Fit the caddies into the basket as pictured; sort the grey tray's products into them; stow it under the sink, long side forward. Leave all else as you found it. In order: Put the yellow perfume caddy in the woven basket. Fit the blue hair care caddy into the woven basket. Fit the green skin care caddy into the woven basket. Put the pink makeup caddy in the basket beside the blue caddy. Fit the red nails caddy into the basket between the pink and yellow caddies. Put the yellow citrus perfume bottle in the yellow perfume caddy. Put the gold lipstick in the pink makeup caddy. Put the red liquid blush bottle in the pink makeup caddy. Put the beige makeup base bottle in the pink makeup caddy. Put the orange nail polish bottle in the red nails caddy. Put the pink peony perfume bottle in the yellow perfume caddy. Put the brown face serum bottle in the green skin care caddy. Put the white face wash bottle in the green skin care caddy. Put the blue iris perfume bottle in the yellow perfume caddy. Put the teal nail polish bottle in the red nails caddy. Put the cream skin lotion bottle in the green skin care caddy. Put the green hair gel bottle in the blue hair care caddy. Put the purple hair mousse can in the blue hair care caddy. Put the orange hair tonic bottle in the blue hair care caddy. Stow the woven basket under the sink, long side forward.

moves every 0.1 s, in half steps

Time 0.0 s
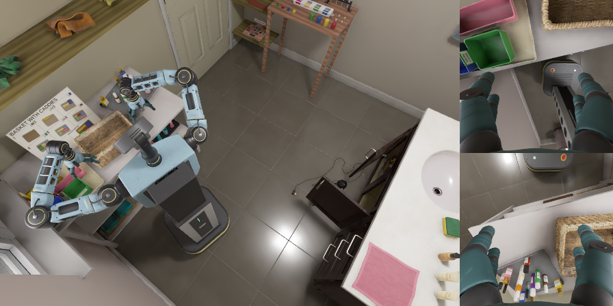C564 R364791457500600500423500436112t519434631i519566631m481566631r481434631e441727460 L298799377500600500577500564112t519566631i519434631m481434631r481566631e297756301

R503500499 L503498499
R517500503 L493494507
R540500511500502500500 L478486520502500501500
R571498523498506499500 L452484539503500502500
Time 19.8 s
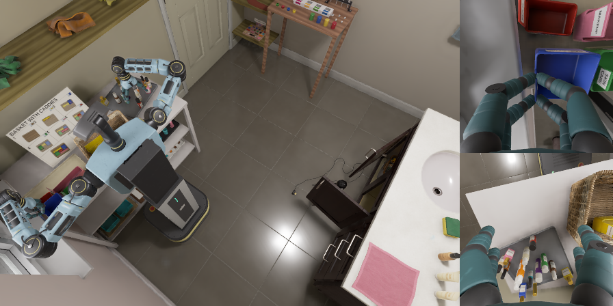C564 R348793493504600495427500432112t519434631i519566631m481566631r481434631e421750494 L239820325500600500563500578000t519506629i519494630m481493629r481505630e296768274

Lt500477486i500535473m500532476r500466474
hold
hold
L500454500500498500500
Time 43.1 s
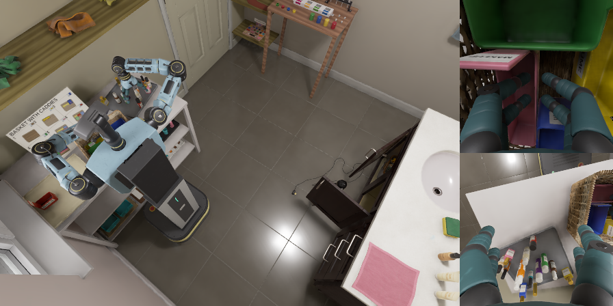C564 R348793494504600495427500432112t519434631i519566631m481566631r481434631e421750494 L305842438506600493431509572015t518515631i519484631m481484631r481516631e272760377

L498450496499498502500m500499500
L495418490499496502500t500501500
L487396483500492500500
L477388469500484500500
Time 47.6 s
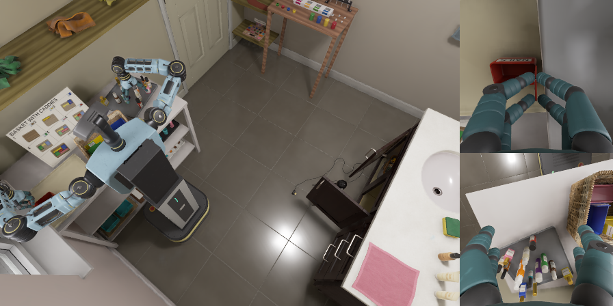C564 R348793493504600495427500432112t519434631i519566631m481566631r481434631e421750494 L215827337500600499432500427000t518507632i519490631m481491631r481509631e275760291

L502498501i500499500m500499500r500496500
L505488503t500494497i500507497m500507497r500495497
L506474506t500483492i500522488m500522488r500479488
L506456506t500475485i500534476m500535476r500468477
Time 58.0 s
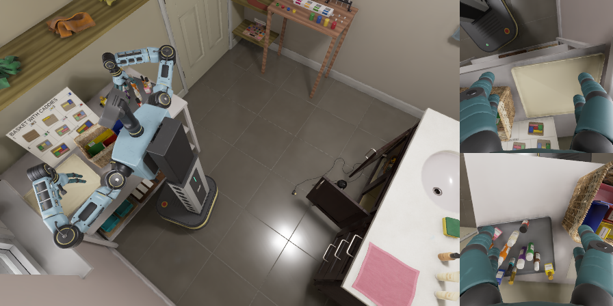C564 R334793502505600497449500414112t519434631i519566631m481566631r481434631e405750523 L288796348497600504424500435112t519566631i519434631m481434631r481566631e329759283

hold
hold
hold
R478498505500484500500t500506500i500494500m500494500r500506500
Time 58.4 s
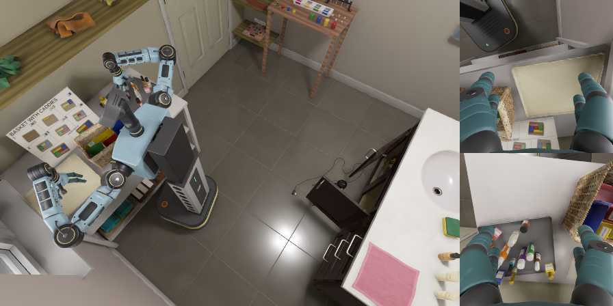C564 R334793502505600497450500414112t519434631i519566631m481566631r481434631e405750523 L288796349497600504424500435112t519566631i519434631m481434631r481566631e329759283

R454498514500466500500t500512500i500488500m500488500r500512500
R428500521499444497500t500512500
R416500526499426497500t500511500i500489500m500489500r500511500
R413500524499416497500t500511500i500489500m500489500r500511500
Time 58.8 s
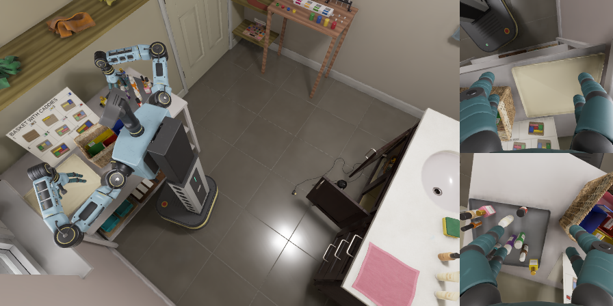C564 R322793506508600498483500401087t519449631i519552631m481552631r481448631e394743522 L288796349497600504424500435112t519566631i519434631m481434631r481566631e329759283

R418498522500412500500t500511500i500489500m500489500r500511500e419470478
R424498521500410500500t500511500i500489500m500489500r500511500e426476475
R428498521502410501500t500511500i500489500m500489500r500511500
R431500521503410499500t500511500i500489500m500489500r500511500
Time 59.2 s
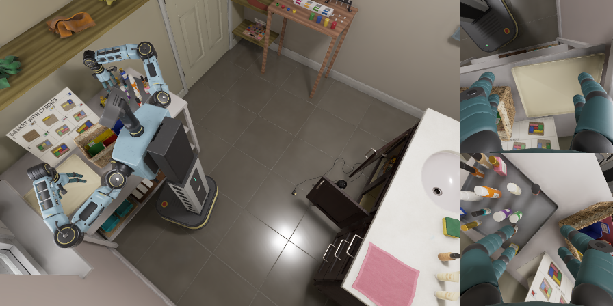C564 R308793510509600503537499407060t519463631i519540632m481540632r481460632e380739518 L288796349497600504424500435112t519566631i519434631m481434631r481566631e329759283

R434500520503410499500t500512500i500489500m500489500r500511500
R436500519503408499500t500505500i500489500m500489500r500511500
R437502518503408499500t500506499i500495499m500495499r500505499
R440504517504410500500i500494499m500494499r500506499
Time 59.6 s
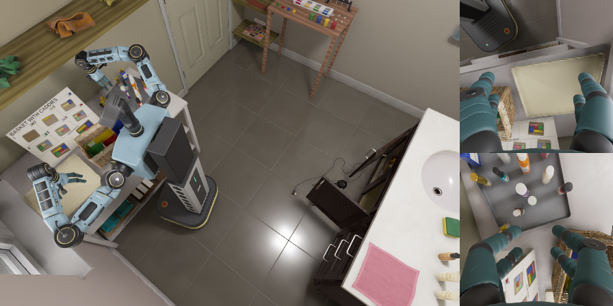C564 R296793514508599509580499441041t519472631i519529631m481529631r481471631e370739514 L288796349497600504424500435112t519566631i519434631m481434631r481566631e329759283

R440508517504410500500t500507499i500492498m500492498r500508498
R442514518503410502500t500501500i500497500m500497500r500503500e457508478
R442520518503410502500t500506499i500491498m500491498r500509498
R445526517503410502500t500498501i500501501m500501501r500499501
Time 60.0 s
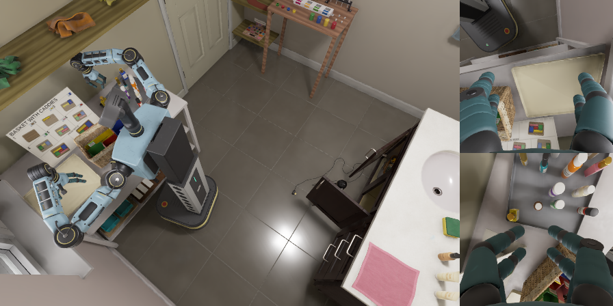C564 R285796517502599513600499491029t519478630i519522630m481522630r481478630e362741510 L288796349497600504424500435112t519566631i519434631m481434631r481566631e329759283

R447534517503410502500i500502501m500502501
R452544517503410502500r500496501
R457552516505408503500
R466562514504408505500
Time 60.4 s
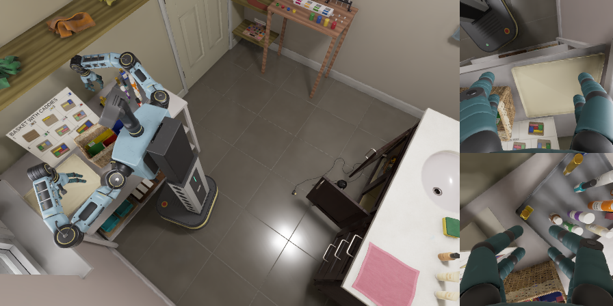C564 R276804520494599513589499545035t519474632i519525631m481525631r481474631e356746508 L288796349497600504424500435112t519566631i519434631m481434631r481566631e329759283

R472570511502410504500
R479582508502410504500
R486590508502412504500
R492588505502426504500
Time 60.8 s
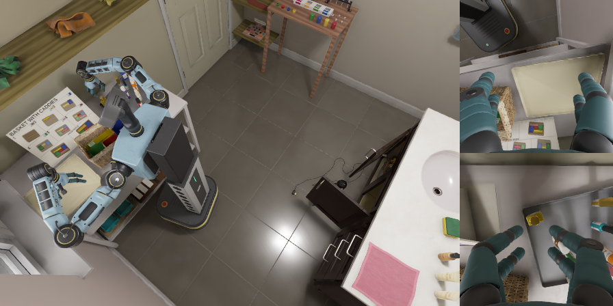C564 R272819521486599509553500585035t519474632i519525631m481525631r481474631e355754509 L288796349497600504424500435112t519566631i519434631m481434631r481566631e329759283

R500574504501444506500
R503548502501466503500
hold
hold
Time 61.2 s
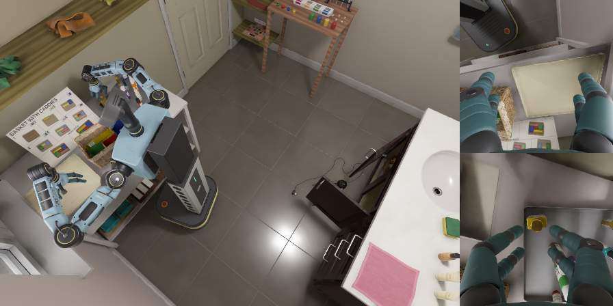C564 R272827521484598506534500594035t519474632i519525631m481525631r481474631e356759510 L288796349497600504424500435112t519566631i519434631m481434631r481566631e329759283

hold
hold
R503518499
R503538502499500502500
R503550502
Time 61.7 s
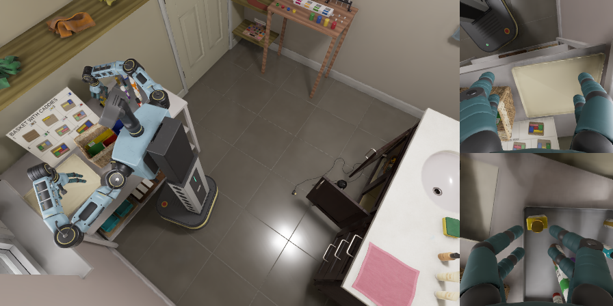C564 R272830521483598506534500594035t519474632i519525631m481525631r481474631e356760510 L288796349497600504424500435112t519566631i519434631m481434631r481566631e329759283

R503550502t500507500i500494500m500494500r500506500
R503534499t500513500i500488500m500488500r500512500
R504518498i500488500m500488500r500512500
Ri500494500m500494500r500505500
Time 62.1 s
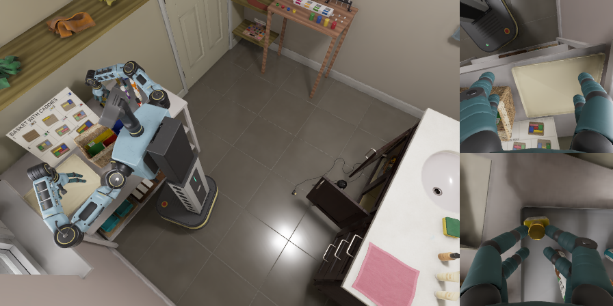C564 R272837521483598506534501594019t519484632i519518632m481517631r481483631e355764509 L288796349497600504424500435112t519566631i519434631m481434631r481566631e329759283

Rt500503499i500498499r500502500
Rt500507497i500490496m500493497r500506497
Rt500511495i500482493m500487494r500513494
R502500501t500514494i500478491m500483492r500517493
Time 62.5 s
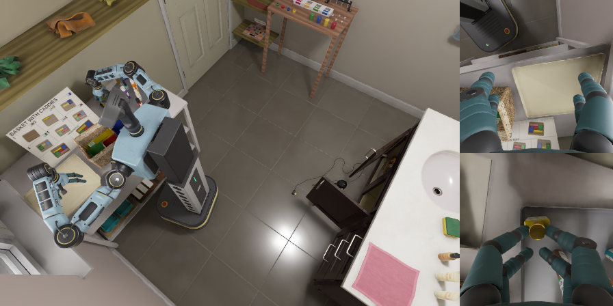C564 R272837521483598506534500594017t519485631i519518631m481509629r481490629e355764510 L288796349497600504424500435112t519566631i519434631m481434631r481566631e329759283

Rr500513494
Ri500478491r500509496
R503498499
R503486499
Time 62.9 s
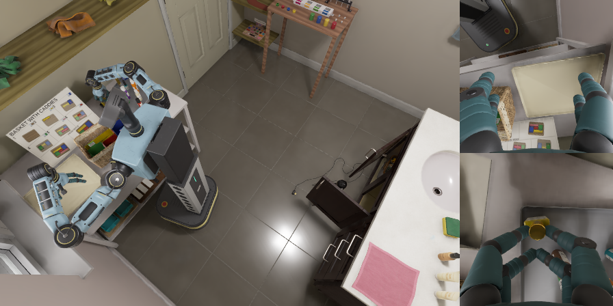C564 R272837521483598506534500594016t519485631i519518631m481506627r481494627e355764509 L288796349497600504424500435112t519566631i519434631m481434631r481566631e329759283

R502470501e501482498
R502440501e502470501
R503414499e508460503
R503388492500504500500e509452501
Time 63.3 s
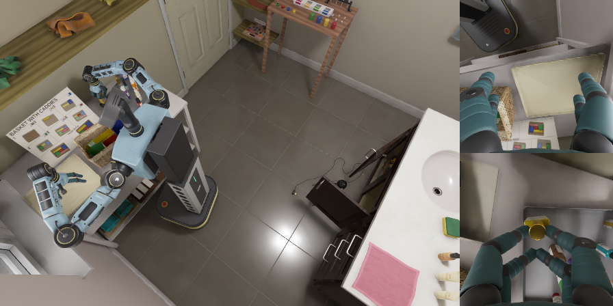C564 R272826522483598506534500594016t519485631i519518631m481506627r481494627e356759510 L288796349497600504424500435112t519566631i519434631m481434631r481566631e329759283

R503374483500506500500e508446498
R505374465500510500500
R508380446500512500500
R509398421500514500500
